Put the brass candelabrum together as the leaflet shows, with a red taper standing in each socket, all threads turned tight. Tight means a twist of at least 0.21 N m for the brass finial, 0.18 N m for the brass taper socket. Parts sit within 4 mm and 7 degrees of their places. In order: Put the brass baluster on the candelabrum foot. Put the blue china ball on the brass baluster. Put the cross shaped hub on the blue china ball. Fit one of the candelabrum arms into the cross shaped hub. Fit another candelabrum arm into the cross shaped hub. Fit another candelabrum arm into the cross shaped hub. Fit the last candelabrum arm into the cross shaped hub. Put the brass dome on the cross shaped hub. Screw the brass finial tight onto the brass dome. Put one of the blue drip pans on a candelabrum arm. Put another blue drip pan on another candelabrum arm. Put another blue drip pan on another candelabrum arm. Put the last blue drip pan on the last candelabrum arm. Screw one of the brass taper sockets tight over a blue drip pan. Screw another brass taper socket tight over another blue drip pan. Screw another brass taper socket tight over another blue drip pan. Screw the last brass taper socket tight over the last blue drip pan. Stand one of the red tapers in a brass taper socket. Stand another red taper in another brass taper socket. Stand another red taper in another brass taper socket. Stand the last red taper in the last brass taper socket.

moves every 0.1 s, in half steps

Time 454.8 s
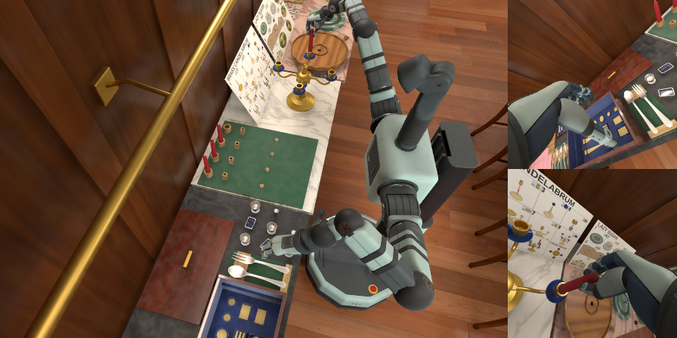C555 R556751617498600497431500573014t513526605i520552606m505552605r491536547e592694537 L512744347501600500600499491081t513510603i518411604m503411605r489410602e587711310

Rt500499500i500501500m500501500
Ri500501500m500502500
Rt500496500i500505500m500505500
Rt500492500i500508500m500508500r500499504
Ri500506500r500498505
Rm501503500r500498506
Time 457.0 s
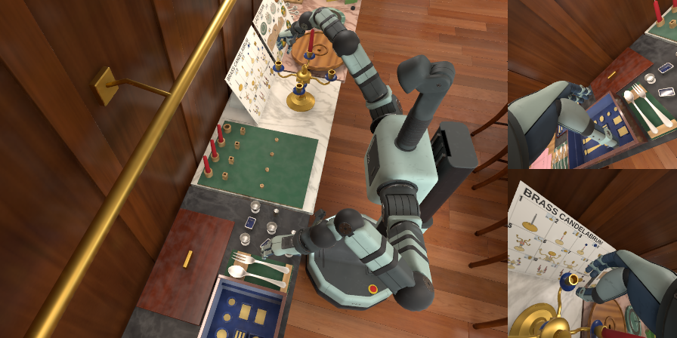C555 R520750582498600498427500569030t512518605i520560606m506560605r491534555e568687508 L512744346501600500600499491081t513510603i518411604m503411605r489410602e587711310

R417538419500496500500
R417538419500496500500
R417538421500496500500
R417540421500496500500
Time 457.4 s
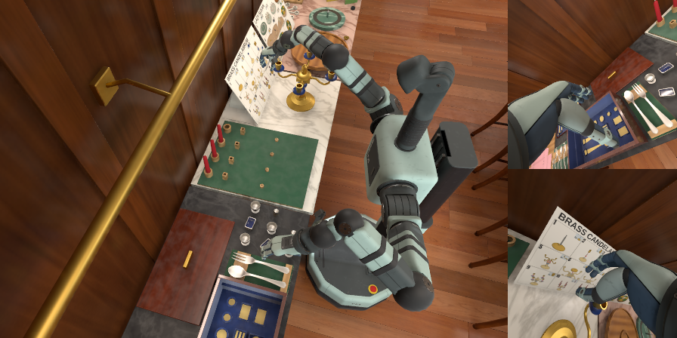C555 R501759563499600498425501566030t512518605i520560606m506560605r491534555e559691495 L512744346501600500600499491081t513510603i518411604m503411605r489410602e587711310

R415542419500496500500
R415542419502496500500e462542456
R417542421502496502500e464546460
R417542421500496502500e468548470
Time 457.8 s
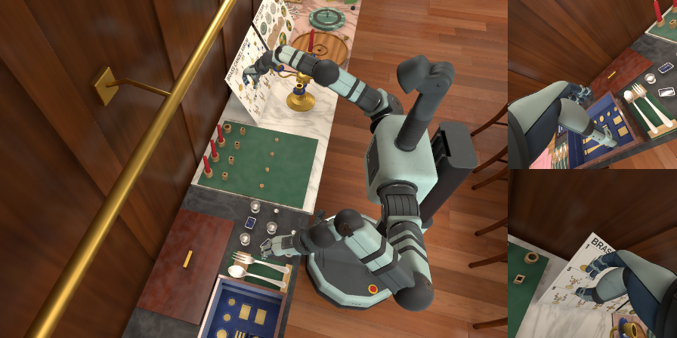C555 R482769545500600498423501564030t512518605i520560606m506560605r491534555e552699486 L512745346501600500600499491081t513510603i518411604m503411605r489410602e587711310

R419542423500496500500
R419544423500496500500
R419546423500496500500
R419546423502496500500
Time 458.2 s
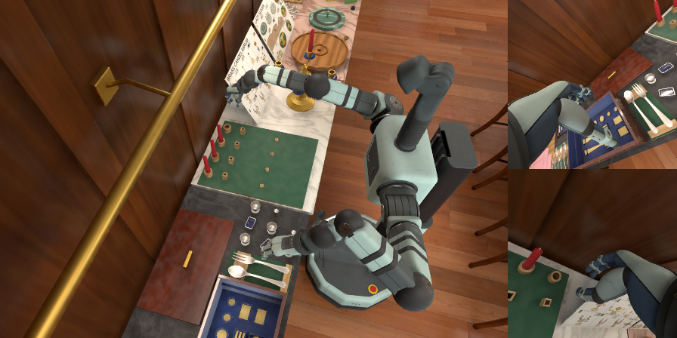C555 R464779527500600498421501562030t512518605i520560606m506560605r491534555e545711482 L512744346501600500600499491081t513510603i518411604m503411605r489410602e587712310

R425544429502496502500
R436540438
R456532456500498502500
R476522476
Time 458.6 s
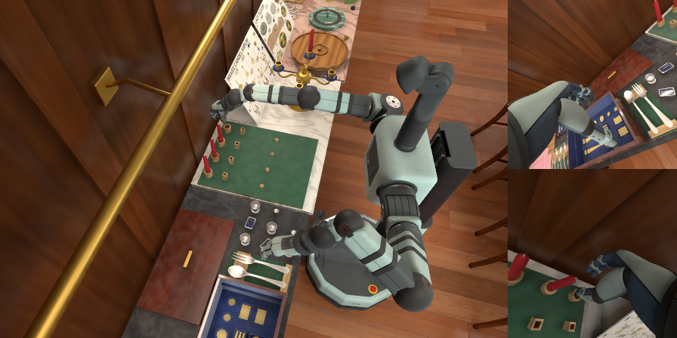C555 R450788513500600499420501560030t512518605i520560606m506560605r491534555e541726485 L511745346501600500600499491081t513510603i518411604m503411605r489410602e587712310

R492508492
R500500498
hold
hold
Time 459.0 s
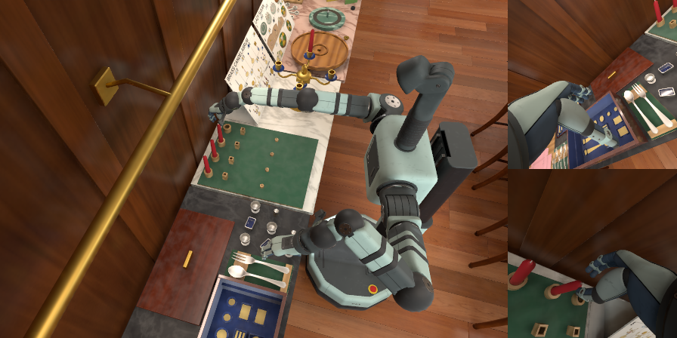C555 R448790512500600499420500560030t512518605i520560606m506560605r491534555e540729486 L512744346501600500600499491081t513510603i518411604m503411605r489410602e587712310

hold
hold
R508500504
R508500506
hold
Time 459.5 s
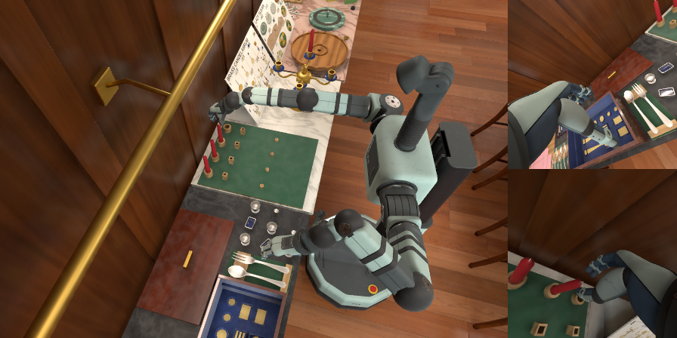C555 R449790512500600499420500560030t512518605i520560606m506560605r491534555e540728486 L512744346501600500600499491081t513510603i518411604m503411605r489410602e587712310

hold
R504526502498498498500
R506552502
R506554504
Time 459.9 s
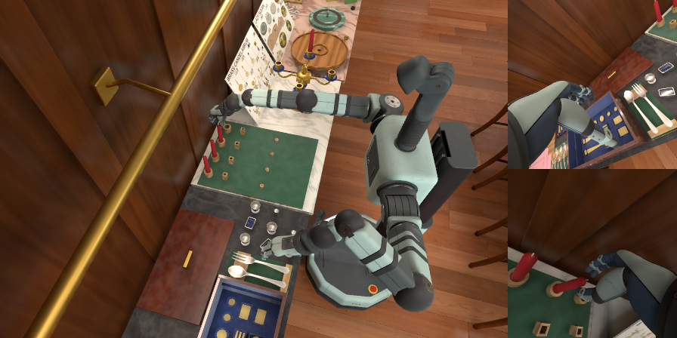C555 R449795512501600498419502559030t512518605i520560606m506560605r491534555e540732487 L512744346501600500600499491081t513510603i518411604m503411605r489410602e587712310

R504538500
R504520500
hold
hold
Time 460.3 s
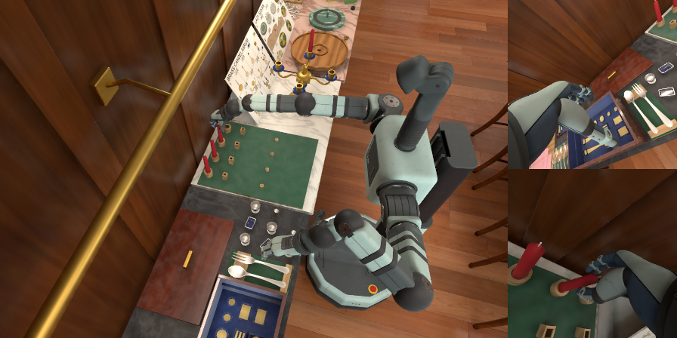C555 R449801512501600498419502559030t512518605i520560606m506560605r491534555e540736487 L512744346501600500600499491081t513510603i518411604m503411605r489410602e587712310

hold
Rt500504500i500497500m500498500
R504500502502500502500t500507500i500494500m500495500
Ri500494500m500495500
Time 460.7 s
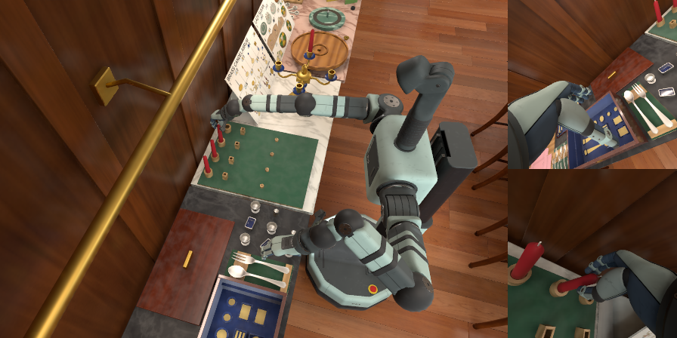C555 R449801512500600499419501559022t512522605i520556606m506557605r491534555e540735487 L512744346501600500600499491081t513510603i518411604m503411605r489410602e587712310

Rt500506500i500494500m500495500
Rt500506500i500494500m500495500
Rt500506500i500494500m500495500
Rt500501500i500498500m500495500
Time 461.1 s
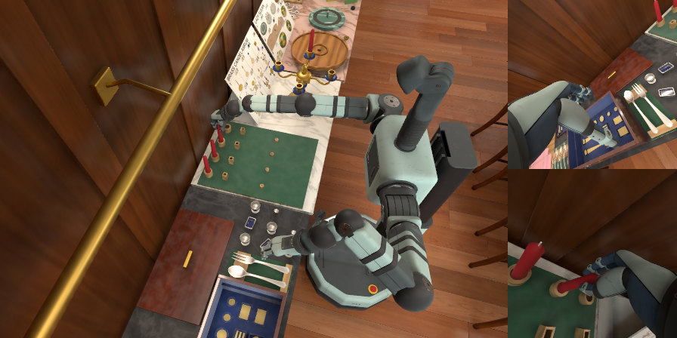C555 R449801512500600499419500559013t512526606i520551606m506552606r491534555e540735487 L512744346501600500600499491081t513510603i518411604m503411605r489410602e587712310

Rt500505499i500497499m500499500
Rt501510497i499495498m500498498r500500499
Rt502515495i499493497m499496497r500500498
Rt502512496i499494498
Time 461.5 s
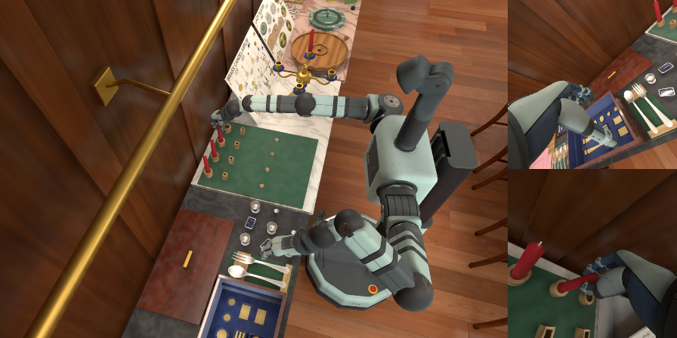C555 R449801512500600499419501559011t512528605i520551606m505552605r491534554e540735487 L512744346501600500600499491081t513510603i518411604m503411605r489410602e587712310

Rr500500498
R504496500r500500498
R504484500i498493498r500500498
R506466502
R510442504t501511497r500500498
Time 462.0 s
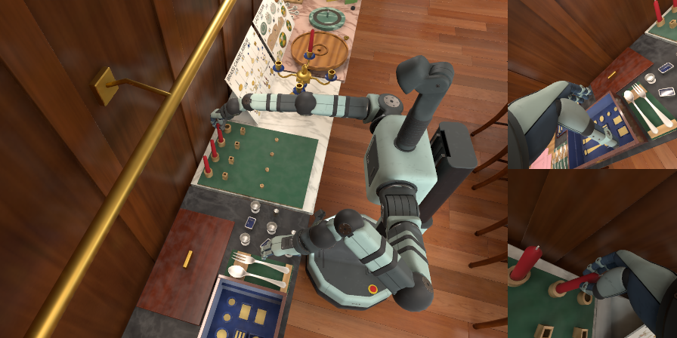C555 R449798512500600499419500559011t512528605i520551606m505552605r491534551e540733486 L512744346501600500600499491081t513510603i518411604m503411605r489410602e587712310

R518422506
R542410516r500501498
R564410528r500501498
R582416535t502512496i499492497r500501498e534412464
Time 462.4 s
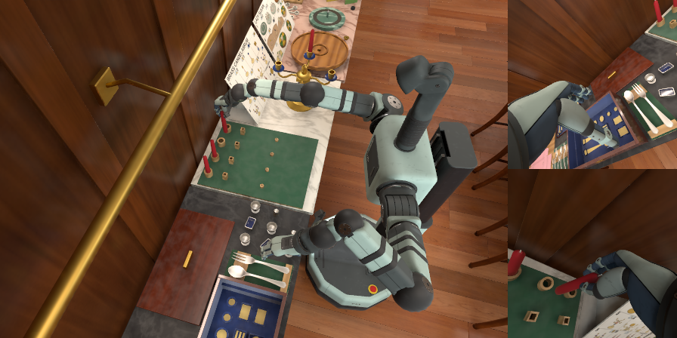C555 R456780516500600500419500559011t512528605i520551606m505551605r491535549e544714480 L512745346501600500600499491081t513510603i518411604m503411605r489410602e587712310

R594424541t502514495m500495498r500501498e536424466
R600430545i499491497
R600438547m500494498
R602442547
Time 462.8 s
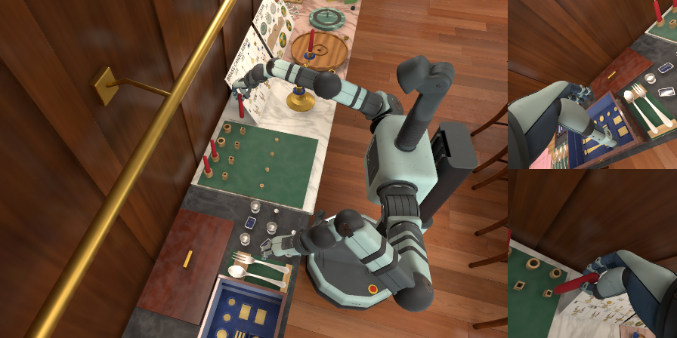C555 R477764525499600500419500559010t512528604i521550606m505551605r491536547e553698473 L512744346501600500600499491081t513510603i518411604m503411605r489410602e587711310

R606444549
R608448549500502498500e552442508
R608454549
R608456549500500498500
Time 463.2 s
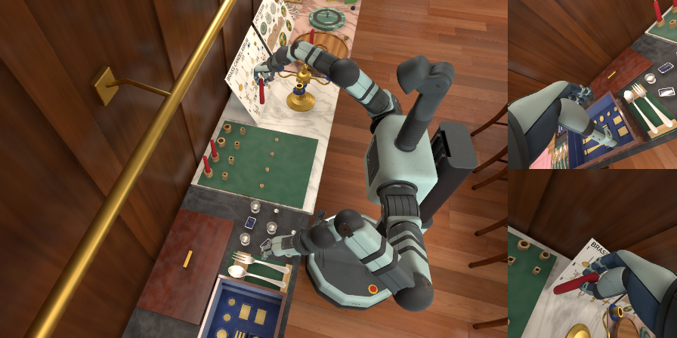C555 R500752536499600500420499560010t512528604i521550606m505551605r491536547e565685473 L512744346501600500600499491081t513510603i518411604m503411605r489410602e587712311

R610458549
R610464549
R610468549e538472520
R608476549e532478522
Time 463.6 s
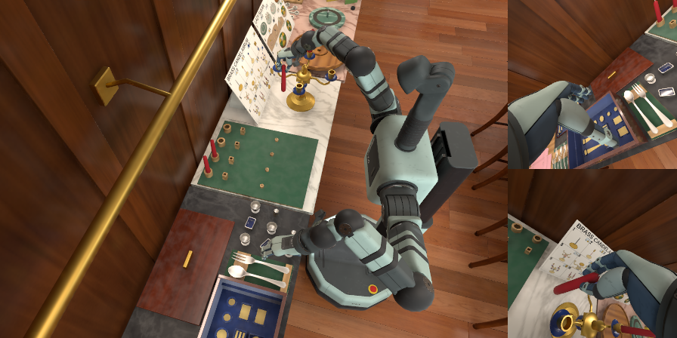C555 R523744547499600500420499560010t512528604i521550606m505551605r491536547e575677476 L512744346501600500600499491081t513510603i518411604m503411605r489410602e587711311

R598484545e530480526
R572498533
R546512522
R522512510
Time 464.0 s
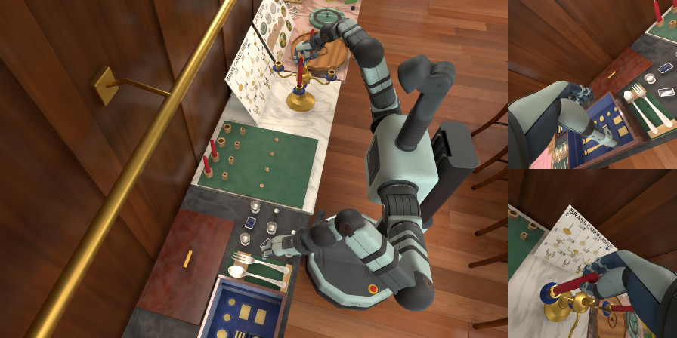C555 R539743555499600500420499560010t512528604i521550606m505551605r491536547e580674481 L512744346501600500600499491081t513510603i518411604m503411605r489410602e587711311

Rt503514496
hold
hold
hold
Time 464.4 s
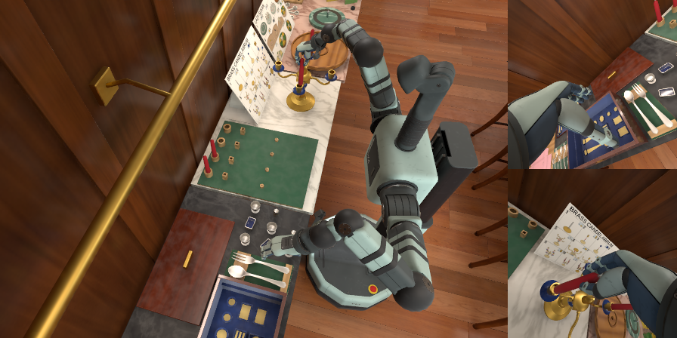C555 R540744555500600500420500560010t512528605i521550606m505551605r491536547e580674482 L512745346501600500600499491081t513510603i518411604m503411605r489410602e587711311

hold
hold
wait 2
R500500500
hold
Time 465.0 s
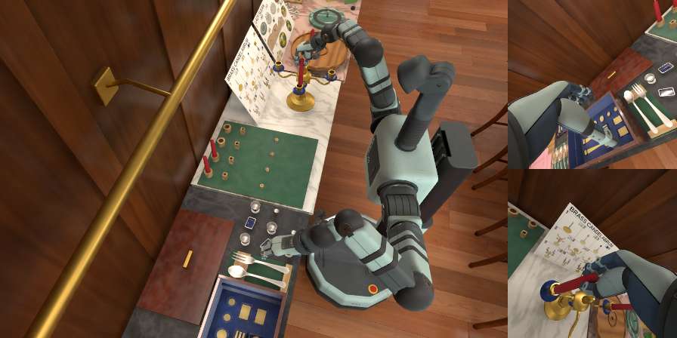C555 R539744555500600500420500560010t512528605i521550606m505551605r491536547e580674482 L512744346501600500600499491081t513510603i518411604m503411605r489410602e587711310

hold
Rt503514495i497491497
hold
R502502502
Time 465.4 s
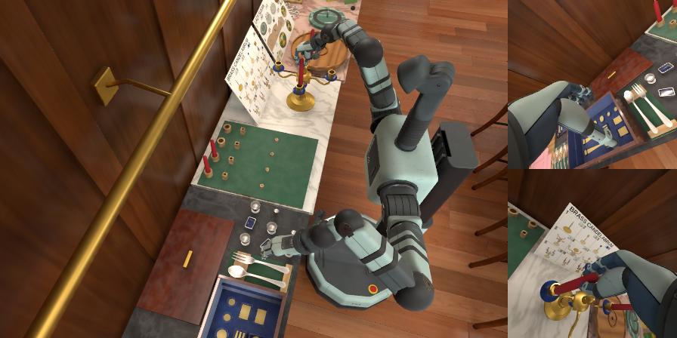C555 R539744555500600500420500560011t512528605i520551606m505551605r491536547e580674481 L512744346501600500600499491081t513510603i518411604m503411605r489410602e587711310

R502506502498500502500
R504510502
R504510502498500502500
R502510502
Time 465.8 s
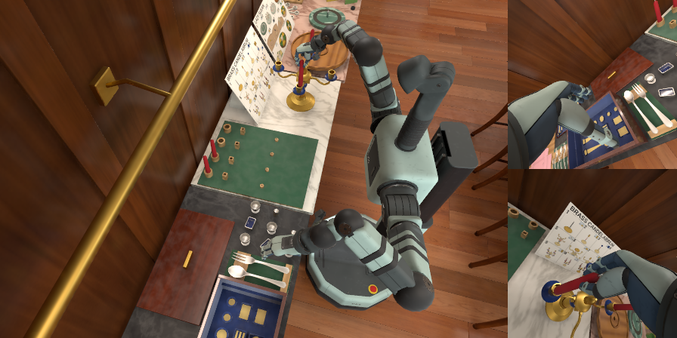C555 R539746555499600499420499560011t513528605i519551606m505551605r491536547e580674483 L512744346501600500600499491081t513510603i518411604m503411605r489410602e587711310

R502510500
R502510500
R502510502
R502510502
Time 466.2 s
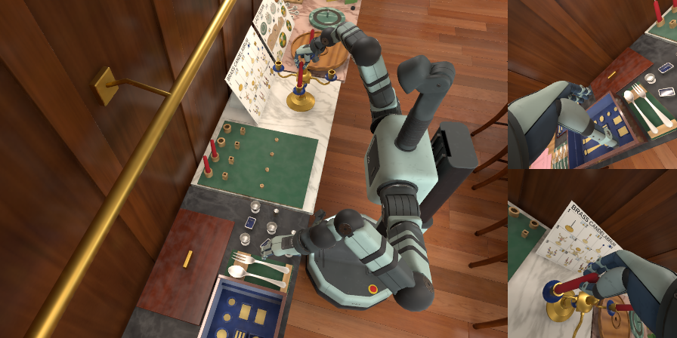C555 R539748555499600499420499560011t513528605i519551606m505551605r491536547e579674483 L512744346501600500600499491081t513510603i518411604m503411605r489410602e587711310

R502510502
R502510500
R502510500
R502508502
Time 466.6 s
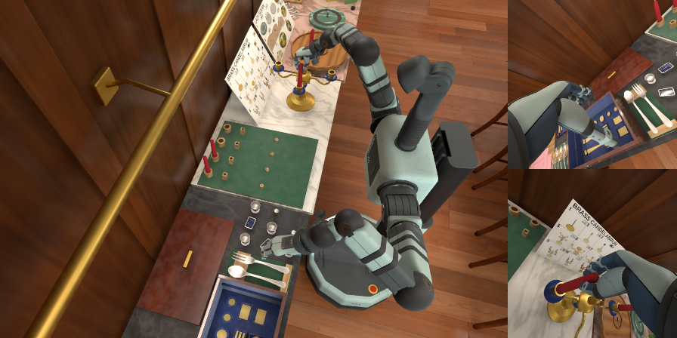C555 R539751555498600499420499560011t513528605i519551606m505551605r491536547e578675484 L512744346501600500600499491081t513510603i518411604m503411605r489410602e587711310

R504508502
R504508500
hold
R502502502
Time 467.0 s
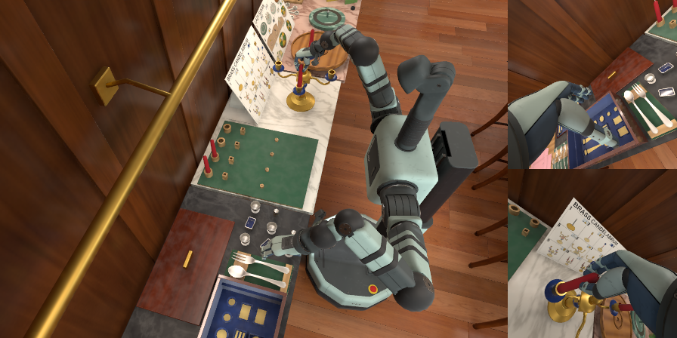C555 R539752555498600499420499560011t513528605i519551606m505551605r491536547e578675484 L512744346501600500600499491081t513510603i518411604m503411605r489410602e587711310

R502500502t501514495m501495498
hold
hold
hold
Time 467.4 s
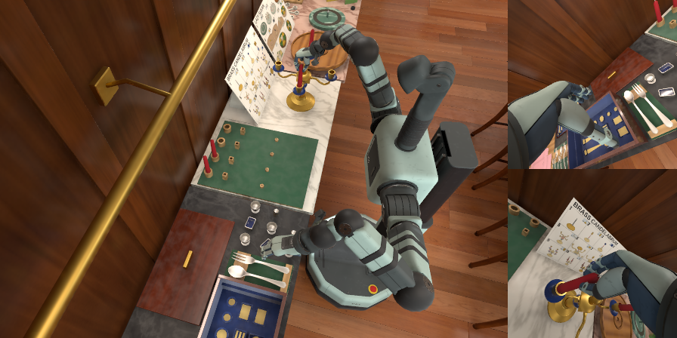C555 R539752555499600499420499560011t512527605i519550606m506551605r491536547e578675484 L512744346501600500600499491081t513510603i518411604m503411605r489410602e587711310

hold
hold
R502498502t501507498i499495498m500498499
Rt501500500i500499500m500499500
Rt500499500i500501500m500501500
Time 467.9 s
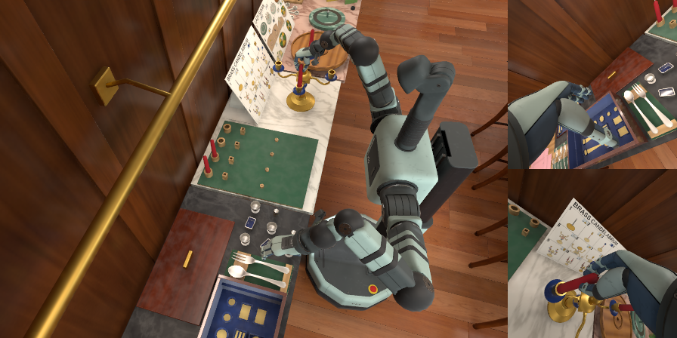C555 R539751555499600499420499560013t512526605i520551606m506551605r491536547e578675485 L512744346501600500600499491081t513510603i518411604m503411605r489410602e587711310

Ri500501500
Rt500500499i500501500m500501500
Rt500499500i500501500m500502500
Rt500496500i499505500m500505500
Rt500493500i500509499m500509500r500499504
Rm500507500
